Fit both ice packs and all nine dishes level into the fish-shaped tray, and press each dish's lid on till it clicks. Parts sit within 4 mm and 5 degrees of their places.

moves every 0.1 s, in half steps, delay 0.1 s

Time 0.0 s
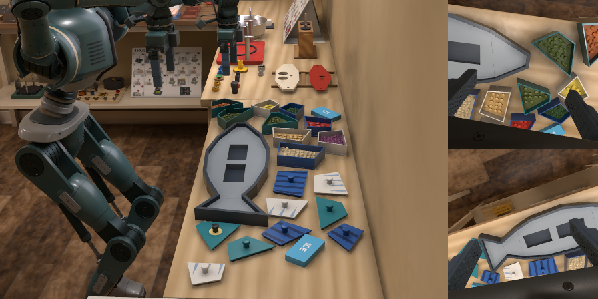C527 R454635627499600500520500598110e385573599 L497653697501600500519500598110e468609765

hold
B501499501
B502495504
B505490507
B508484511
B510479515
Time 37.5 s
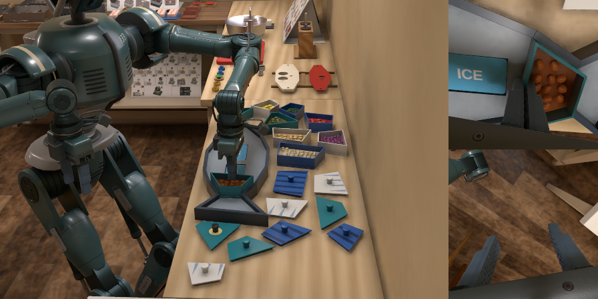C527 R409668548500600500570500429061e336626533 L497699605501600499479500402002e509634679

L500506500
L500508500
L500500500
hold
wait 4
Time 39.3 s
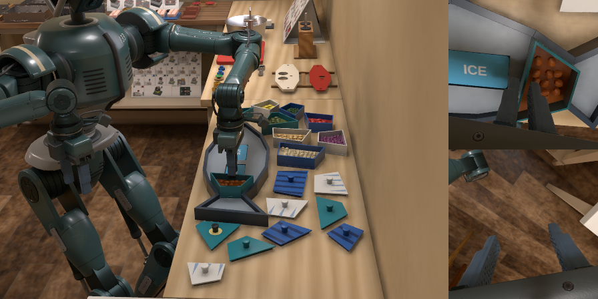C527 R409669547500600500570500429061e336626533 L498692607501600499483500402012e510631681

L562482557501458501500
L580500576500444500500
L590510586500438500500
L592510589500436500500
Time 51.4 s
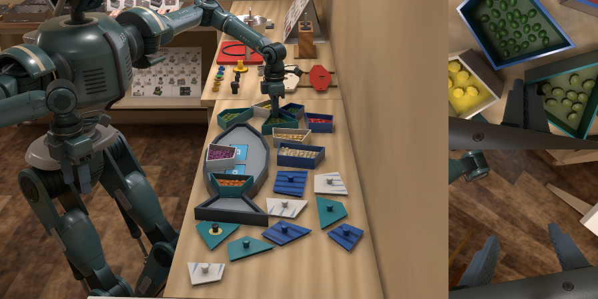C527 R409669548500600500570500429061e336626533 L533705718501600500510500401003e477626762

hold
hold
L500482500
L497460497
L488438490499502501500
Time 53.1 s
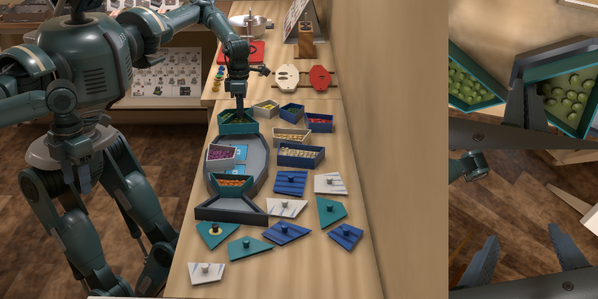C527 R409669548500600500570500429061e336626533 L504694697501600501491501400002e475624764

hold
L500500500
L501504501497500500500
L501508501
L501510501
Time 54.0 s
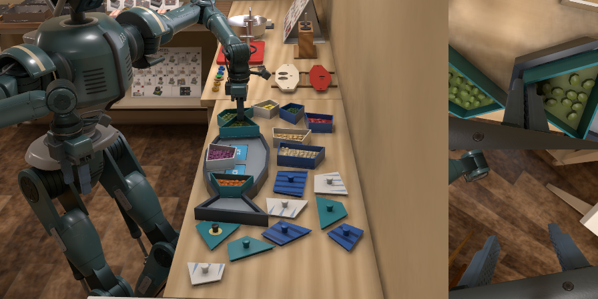C527 R409669548500600500570500429061e336626533 L504697697501600500491500400002e475624764

L500506508
L500506506
L500506503
L500504500
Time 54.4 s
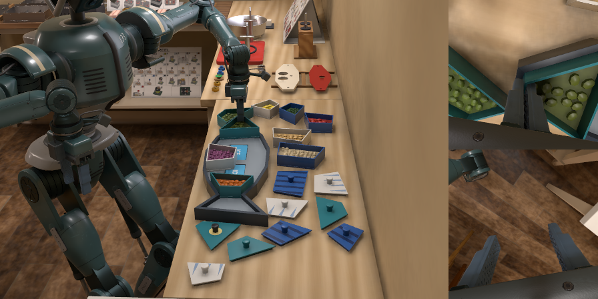C527 R409669548500600500570500429061e336626533 L504699698501600499491499400002e474623764

L500504500
L500506500
L500500500
hold
hold
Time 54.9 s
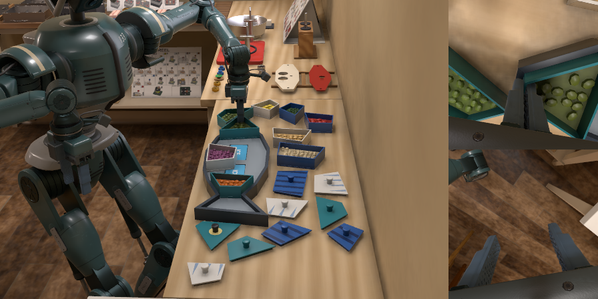C527 R409669548500600500570500429061e336626533 L504699698501600499491499400002e474623764

hold
hold
hold
L500500500500500500510
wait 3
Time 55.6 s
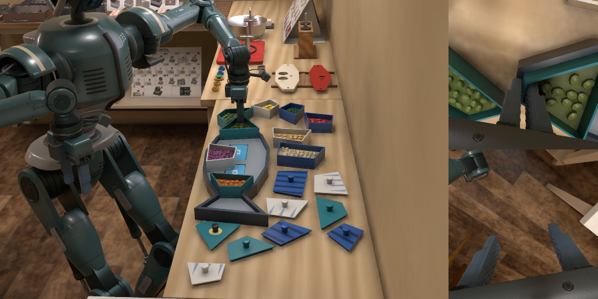C527 R409669548500600500570500429061e336626533 L504699698501600499491499400012e474623764

hold
hold
L500478500
L501456501
L508448514500492500500
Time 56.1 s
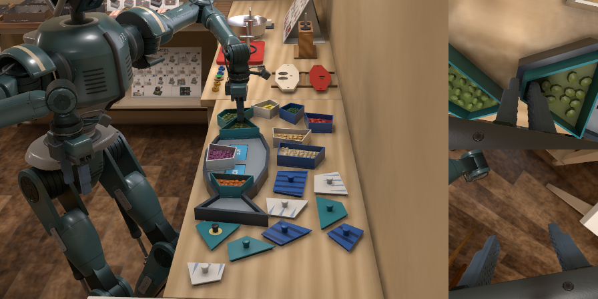C527 R409669548500600500570500429061e336626533 L504695698501600499491499400012e473623765

L516454534500484500500
L529480566500470500500
L541508593501456501500
L546522610500448503500e451486518
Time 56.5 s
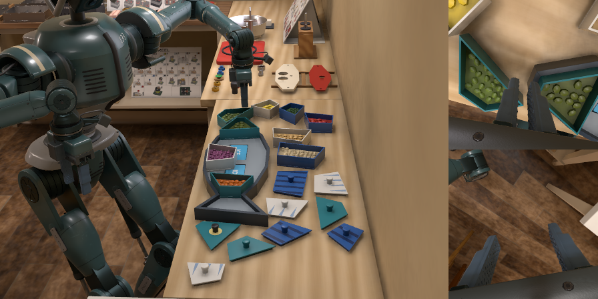C527 R409669548500600500570500429061e336626533 L510690712501600500513499401012e464620769

L549524613500446500500e463496513
L546522610500448500500
L542520600501452501500
L532516577501464501500
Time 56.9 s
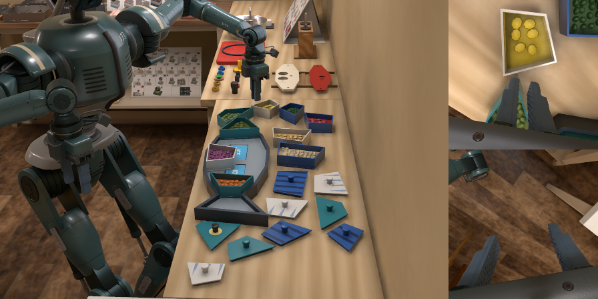C527 R409669548500600500570500429061e336625533 L520695735500600499549499413012e458618771

L521510549501476499500
L512504524501488499500
hold
hold
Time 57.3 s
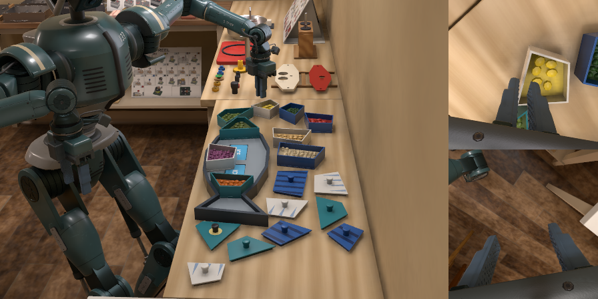C527 R409669548500600500570500429061e336626533 L523696742500600499559500419012e458618771

hold
hold
L499520499
L499538499
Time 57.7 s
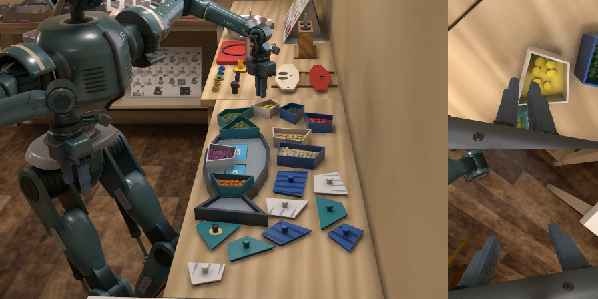C527 R409669548500600500570500429061e336626533 L523697741500600500559500419012e458618771

L500542500
L500534500
L500520500
hold
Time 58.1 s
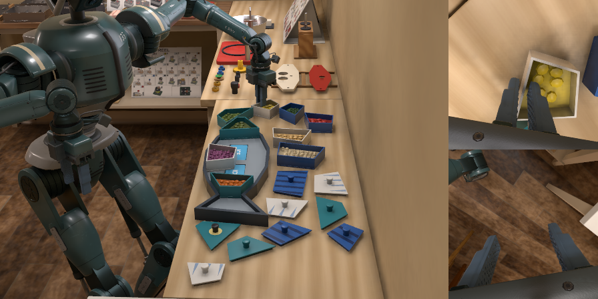C527 R409669548500600500570500429061e336626533 L523705741500600500559500419012e461619770

hold
L500500500500500500488
hold
hold
hold
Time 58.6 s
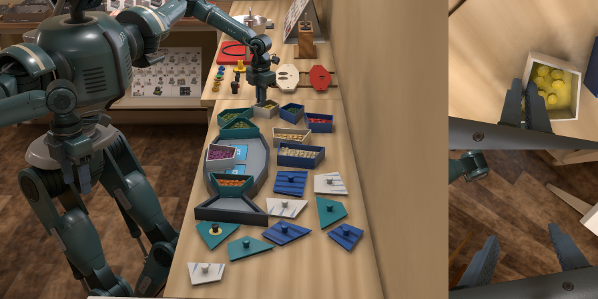C527 R409669548500600500570500429061e336626533 L523705741500600500559500419003e461619770

hold
hold
L500476500e486504505
L500450497500502500500
L498424483500508500500
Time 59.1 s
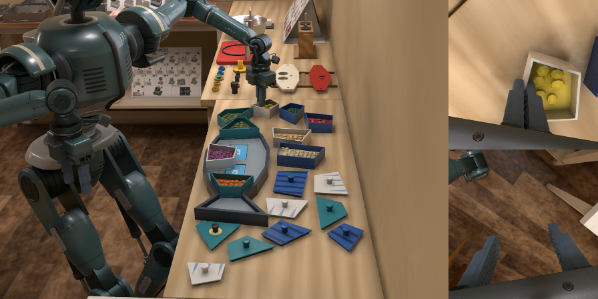C527 R409669548500600500570500429061e336626533 L523702741500600500559500419002e459619771

L494410464500518500500
L486422430500538500500
L479446399500554500500
L474474379500564500500
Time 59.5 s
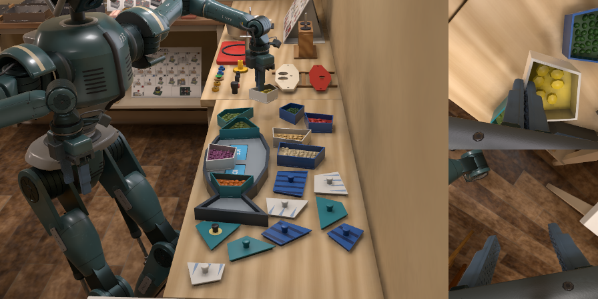C527 R409668548500600500570500429061e336626533 L520685731500600500541500409002e460618771

L472492372499568501500
L472500372499570501500
L474502373499568501500
L472502372500568500500
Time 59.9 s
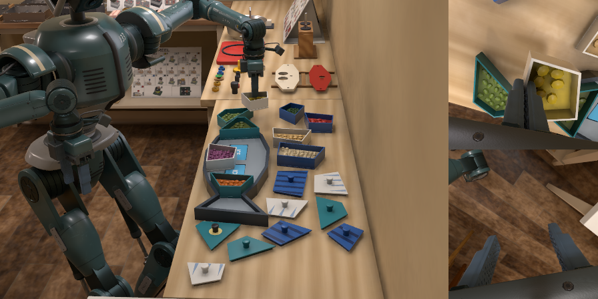C527 R409669548500600500570500429061e336626533 L515683704500600500491501400002e475623764

L474500371500568500500
L474500371499568501500
L472500372499568501500e589528402
L472500372497568500500e579522395
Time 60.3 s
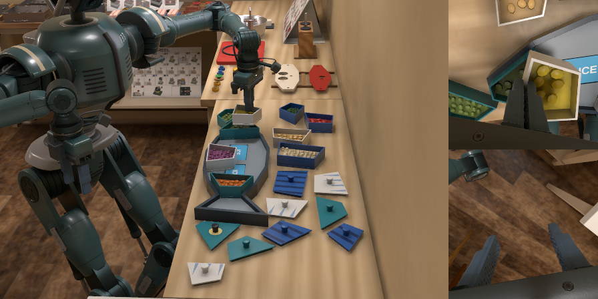C527 R409669548500600500570500429061e336626533 L509683676500600501444501417002e495631746

L474500373499570499500e571518380
L472502372499568501500
L472500372499568501500
L472500372497568500500
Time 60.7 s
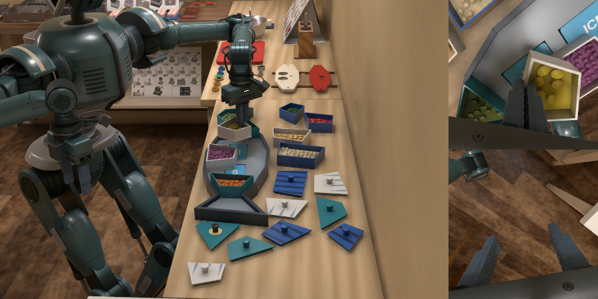C527 R409669548500600500570500429061e337626533 L504683648500600501410500456002e509635719

L474502376499566499500
L476508393499558499500
L481512413497548500500
L488516440499532501500
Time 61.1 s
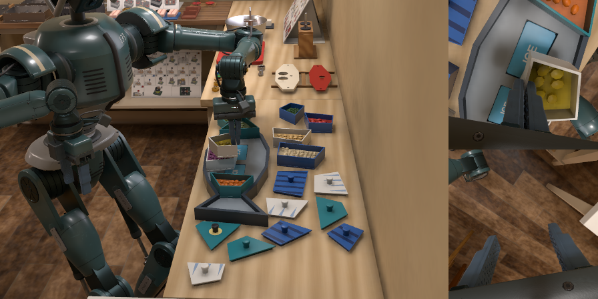C527 R409669547500600500570500429061e337626533 L498685624501600501400501501002e511637695

L494518464500518500500
L498514483500508500500
hold
L500500500499500501500
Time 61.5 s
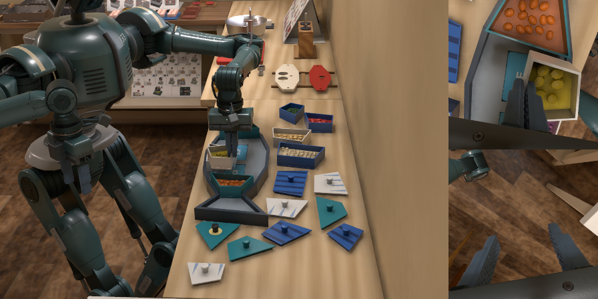C527 R409669548500600500570500429061e336626533 L497688617501600501401501514002e511638689

hold
hold
L500502503
L500506503
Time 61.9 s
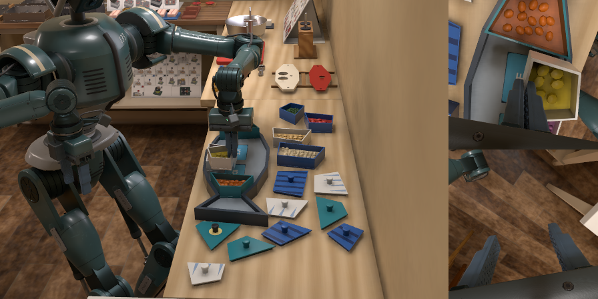C527 R409669548500600500570500429061e336626533 L497688617501600500401501514002e511638690

L501510501
L500510500
L500510500
L499510501
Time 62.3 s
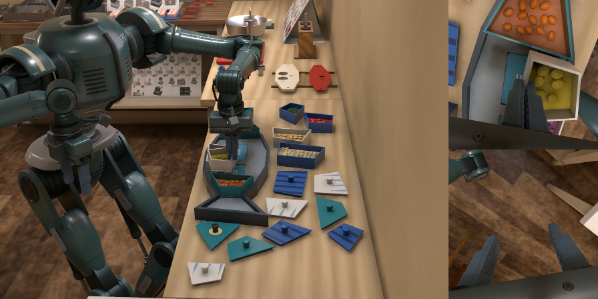C527 R409669548500600500570500429061e336626533 L497690617501600500401501514002e511639690

L499510501
L497510500
L497512500
L497512500
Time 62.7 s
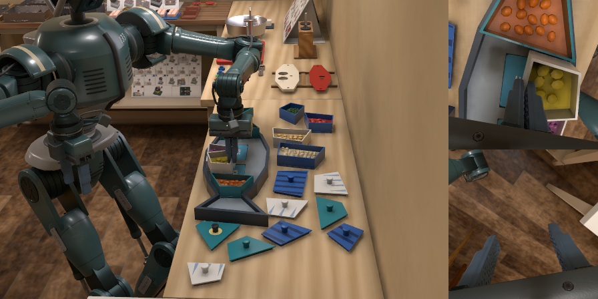C527 R409669548500600500570500429061e336626533 L497693617501600500401501514002e510640690

L497510500
L497510500
L497510500
L500510500
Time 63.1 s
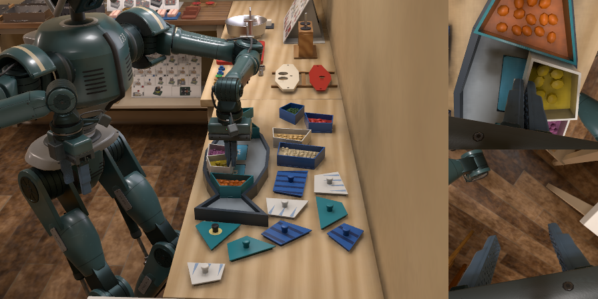C527 R409669548500600500570500429061e336626533 L496695617501600500401501514002e510641690

L500510500
L497510500
L497510500
L497510500
